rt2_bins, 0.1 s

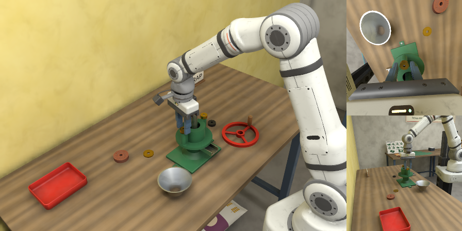R 218 -469 981, 0 1 -100, 12 -99 -1, 33. Base. Camera 644 321 1709, -35 -72 -60, -88 46 -3

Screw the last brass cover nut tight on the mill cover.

0 128 128 128 128 127 170 179 128 128 128
